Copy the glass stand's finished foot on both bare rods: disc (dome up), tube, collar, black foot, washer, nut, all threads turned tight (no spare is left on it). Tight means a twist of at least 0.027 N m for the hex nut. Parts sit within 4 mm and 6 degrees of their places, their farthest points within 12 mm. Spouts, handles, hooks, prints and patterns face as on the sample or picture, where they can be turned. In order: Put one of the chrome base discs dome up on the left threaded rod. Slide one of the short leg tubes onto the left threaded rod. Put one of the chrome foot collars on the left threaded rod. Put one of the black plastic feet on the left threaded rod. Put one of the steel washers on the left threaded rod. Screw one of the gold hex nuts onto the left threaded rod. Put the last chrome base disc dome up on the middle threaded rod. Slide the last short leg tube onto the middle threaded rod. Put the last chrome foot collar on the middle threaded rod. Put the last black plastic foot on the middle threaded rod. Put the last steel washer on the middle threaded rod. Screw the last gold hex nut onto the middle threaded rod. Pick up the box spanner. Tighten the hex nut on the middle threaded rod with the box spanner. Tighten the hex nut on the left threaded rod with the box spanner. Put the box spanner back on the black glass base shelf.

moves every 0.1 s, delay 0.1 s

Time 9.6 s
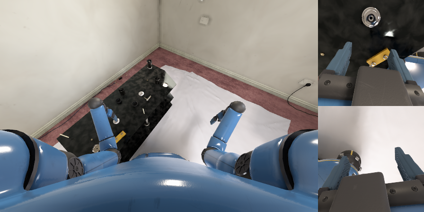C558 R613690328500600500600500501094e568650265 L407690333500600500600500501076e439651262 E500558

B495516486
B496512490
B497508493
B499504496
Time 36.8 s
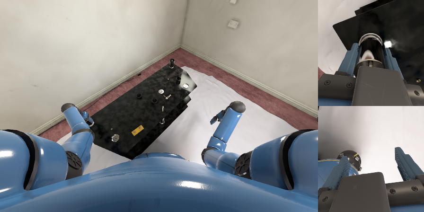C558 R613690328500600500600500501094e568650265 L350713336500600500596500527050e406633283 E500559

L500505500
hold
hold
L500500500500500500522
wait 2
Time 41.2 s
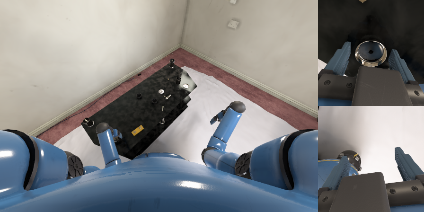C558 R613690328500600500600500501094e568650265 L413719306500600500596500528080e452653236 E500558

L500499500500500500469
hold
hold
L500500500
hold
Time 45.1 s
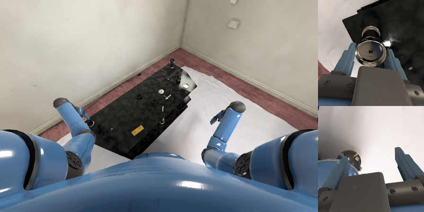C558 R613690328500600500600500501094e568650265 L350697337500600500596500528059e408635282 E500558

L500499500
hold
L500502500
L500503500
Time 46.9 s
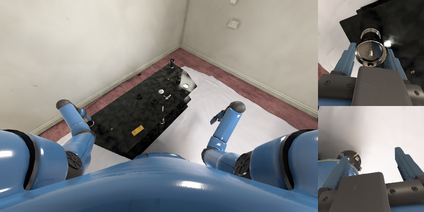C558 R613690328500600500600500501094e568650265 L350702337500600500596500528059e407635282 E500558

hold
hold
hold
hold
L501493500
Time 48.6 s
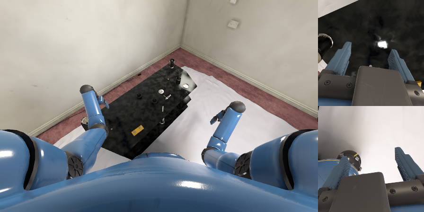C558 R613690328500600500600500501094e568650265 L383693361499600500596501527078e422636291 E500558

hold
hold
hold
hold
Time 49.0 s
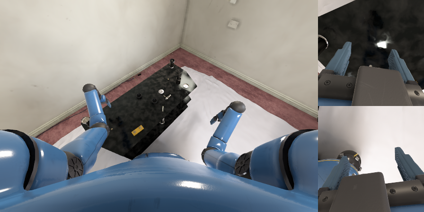C558 R613690328500600500600500501094e568650265 L386694363500600500596500527078e422636292 E500558

hold
B504496495
B512490485
B520484476
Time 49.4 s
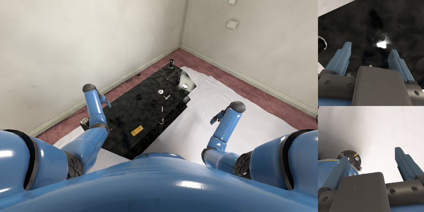C558 R613690329500600500600500501094e568650265 L386694363500600500596500527078e422636292 E500558

B526478468
B530474462
B531472459
B531472460
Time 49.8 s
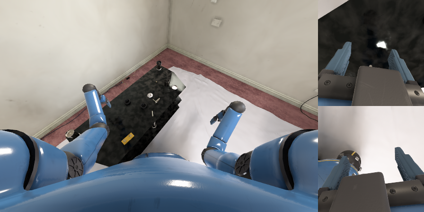C558 R613690328500600500600500501094e566650264 L386694363500600500596500527078e420636289 E500559

B529473462
B526477467
B520483474
B513489483
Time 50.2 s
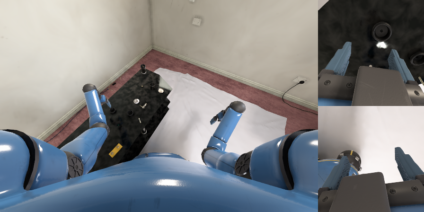C559 R612691328500600500600500501094e566650263 L385693363499600500596501527078e420636289 E500559

B505496492
hold
hold
hold
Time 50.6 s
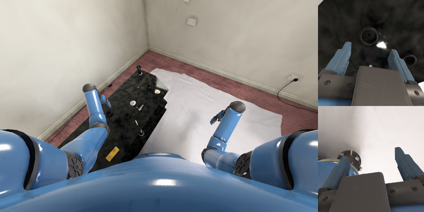C558 R613690328500600500600500501094e569650265 L386693363500600500596500527078e423636292 E500559

hold
hold
hold
hold
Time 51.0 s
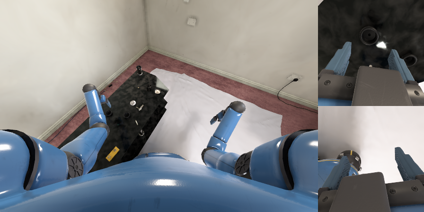C558 R613690328500600500600500501094e568650264 L385694363500600500596500527078e422636292 E500559

hold
hold
L500508500
L500517500
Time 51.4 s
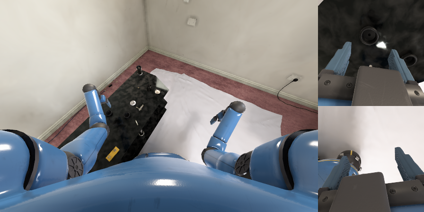C558 R613690328500600500600500501094e568650265 L385695363500600500596500527078e422636292 E500559

L500525499
L499528499
L499524499
L500517499
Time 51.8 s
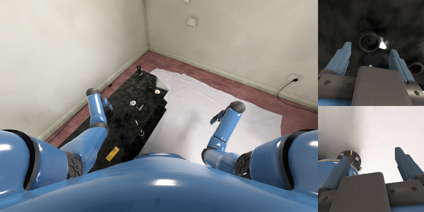C558 R613690328500600500600500501094e568650265 L385705363500600500596500527078e422635292 E500558

L500509500
L500502500
hold
hold
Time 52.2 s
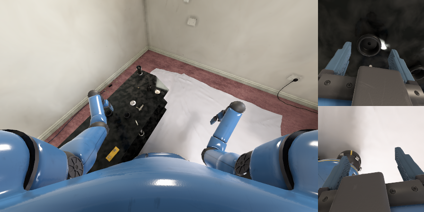C558 R613690328500600500600500501094e568650265 L385709363500600500596500527078e422635293 E500558

L499509498
L498518497
L498518497
L499513499
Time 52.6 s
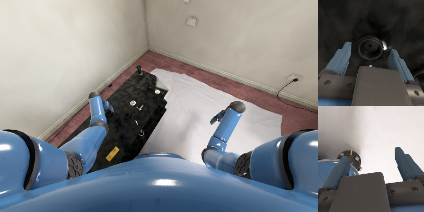C558 R613690328500600500600500501094e568650265 L385714362500600500596500527078e421634293 E500558

L500507500
L500502500
hold
L500500500500500500471
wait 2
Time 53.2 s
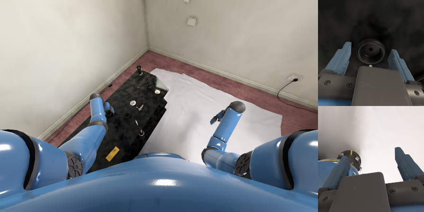C558 R613690328500600500600500501094e568650265 L385717362500600500596500527078e420633294 E500558

hold
hold
hold
hold
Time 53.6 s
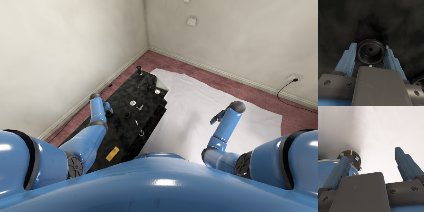C558 R613690328500600500600500501094e568650265 L385717362500600500596500527057e420633295 E500558

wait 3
L499493500
L497485501
L490477504500501500500
L482471507500502499500
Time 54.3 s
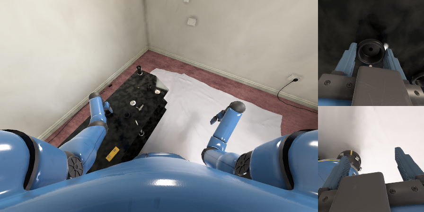C558 R613690328500600500600500501094e568650265 L383712362500600500596500527057e420633294 E500559

L474468510500503499500
L469468512500504500500
L469471512500504500500
L471475511500503500500
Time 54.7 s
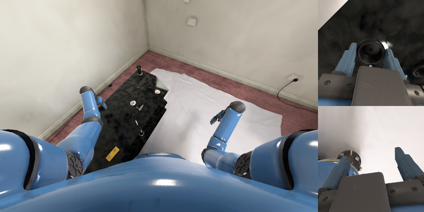C558 R613690328500600500600500501094e568650265 L373700366500600500597500522057e414627299 E500558

L477481509500502501500
L484487506500502501500
L493494503
L498498501
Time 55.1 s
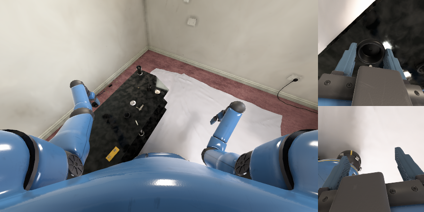C558 R613690328500600500600500501094e568650265 L363692370500600500598500518057e407617305 E500558

hold
hold
B500500503
B498501513
B497503527
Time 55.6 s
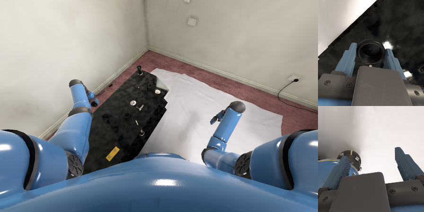C558 R613690328500600500600500501094e568650264 L362691370500600500598500518057e406616305 E500558

B495505541
B493506552
B492507561
B492507567
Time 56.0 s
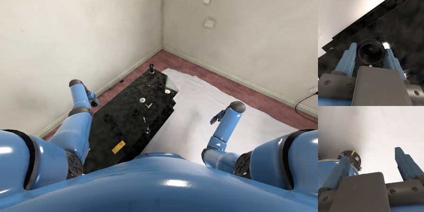C558 R613690328500600500600500501094e570650263 L363691370500600500598500518057e409616308 E500559

B491507570
L500499500 B491507571
B492507568
B493507563
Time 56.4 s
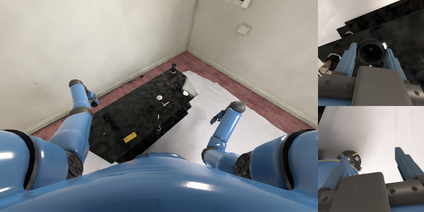C558 R613690328500600500600500501094e570650263 L362691370500600500598500518057e409616308 E500559

B493506554
B494505544
B496503531
B498502517
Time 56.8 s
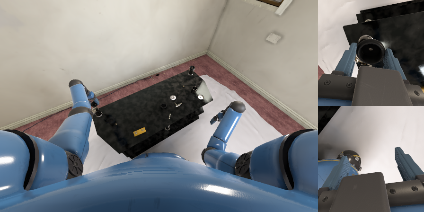C558 R613690328500600500600500501094e569650264 L363691370500600500598500518057e408616307 E500558

hold
hold
hold
hold
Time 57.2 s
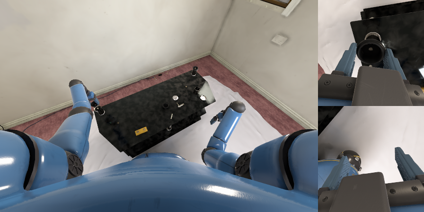C558 R613690328500600500600500501094e568650264 L362691370500600500598500518057e406616305 E500559

hold
L502500502
L504500505500501500500
L505500507
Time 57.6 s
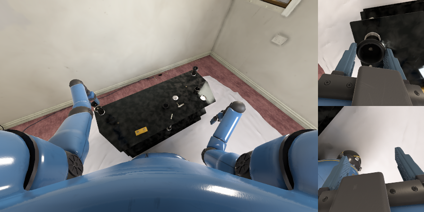C558 R613690328500600500600500501094e568650265 L363691371500600500598500518057e406615306 E500558

L505499507500501500500
hold
hold
L500500500
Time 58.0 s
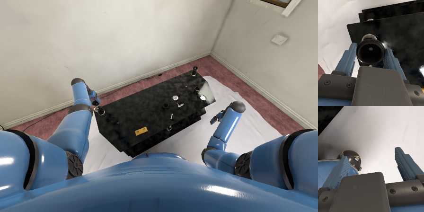C558 R613690328500600500600500501094e568650265 L365691373500600500599500517057e407614308 E500558

hold
hold
L501500494
L502501487
L503503482
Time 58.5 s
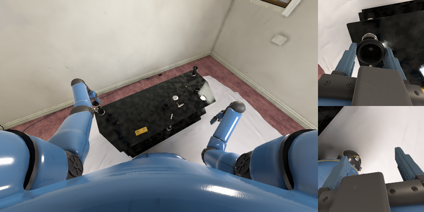C558 R613690328500600500600500501094e568650265 L365691370500600500599500517057e408619304 E500559

L503504482
L503506487
L501506494
L500504499
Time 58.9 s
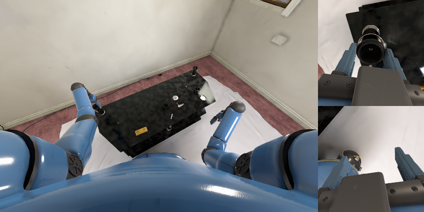C558 R613690328500600500600500501094e568650265 L366693365500600500599500517057e410625299 E500558

L500501500
hold
hold
L500501500
L500503500501500500500
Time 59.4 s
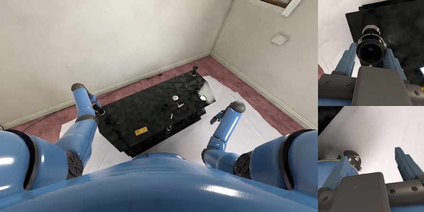C558 R613690328500600500600500501094e568650265 L366694365500600500599500517057e410625299 E500558

L500503500
L501503500
L501502500
hold
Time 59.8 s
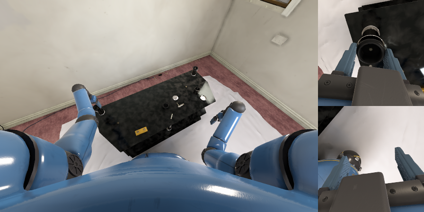C558 R613690328500600500600500501094e568650265 L366696365500600501599500517057e411625299 E500558

hold
hold
L500503500
L500506500
L500506500
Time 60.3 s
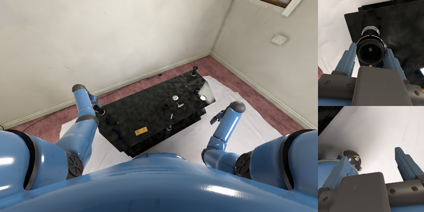C558 R613690328500600500600500501094e568650265 L366696365500600501599500517057e410625299 E500558

L500504500500500500515
L500502500
hold
hold
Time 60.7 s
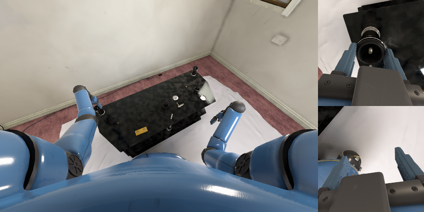C558 R613690328500600500600500501094e568650265 L366699365500600500599500517065e410625299 E500558

hold
hold
L501492499500503501500
L503485498501507502500
L511486494501512504500
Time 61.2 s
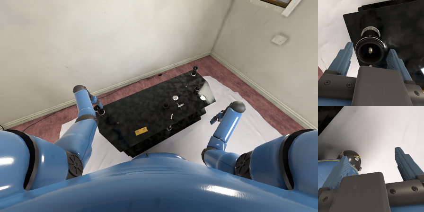C558 R613690328500600500600500501094e568650265 L367697365499600500599501515072e411626299 E500558

L520491489501515506482
L524497487501516507500
L525502487501517506500
L526505487500517506500
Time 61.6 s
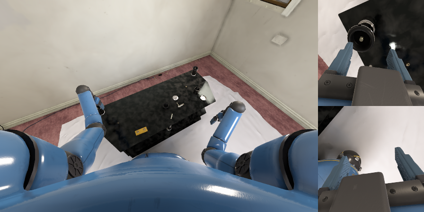C558 R613690328500600500600500501094e568650265 L374693361491600503599509494072e420636290 E500558

L526505487500517507500
L525505487500516507500
L525505487499516507500
L526505487499516507500
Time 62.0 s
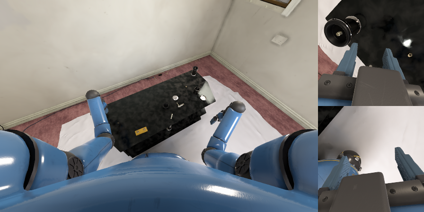C558 R613690328500600500600500501094e568650265 L385695355482598507593519469054e430645279 E500559

L525504487498516507500
L525504487498516507500
L526505487498516507500
L525505487497516507500
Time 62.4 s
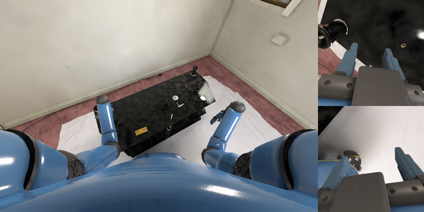C558 R613690328500600500600500501094e568650265 L397697349474596510580528446054e439650268 E500558

L525504487497516508500
L525504487497515508500
L525504487496515508500
L525504488496515508500
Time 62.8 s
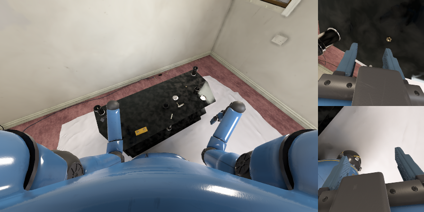C558 R613690328500600500600500501094e568650265 L408699344465593513560533427054e444652258 E500558

L525505488496515508500
L526505487495515508500
L526504486495515508500
L525504487495515508500
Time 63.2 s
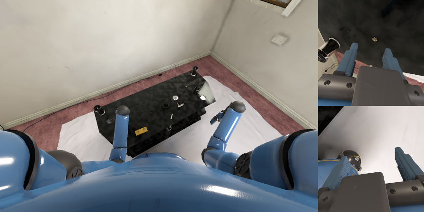C558 R613690328500600500600500501094e568650265 L420701338457589516537534413054e447653249 E500558

L525504487494514509500
L526504487494514509500
L526504487494514509500
L525504487493513509500
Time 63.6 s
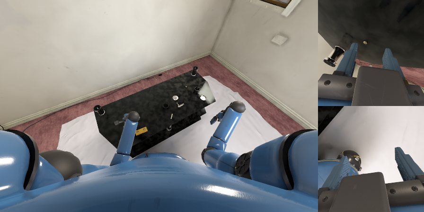C558 R613690328500600500600500501094e568650265 L432702332449584520512529405054e447653242 E500558

L525504487493513509500
L525504487493513509500
L525504487492513509500
L526504488492513509500
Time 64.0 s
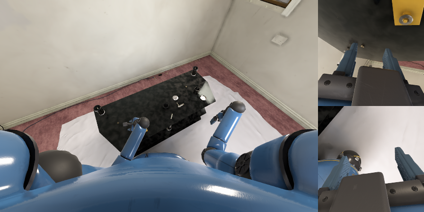C558 R613690328500600500600500501094e568650265 L443704326441578522488519403054e445653240 E500558

L525504488492512509500
L521503489493510508500
L517502492494508506500
L510501495496504503500
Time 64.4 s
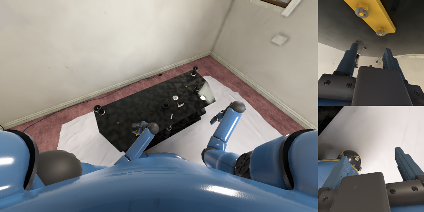C558 R613690328500600500600500501094e568650265 L454706321435572525468504405054e446653242 E500558

hold
hold
hold
L496507498500500500480
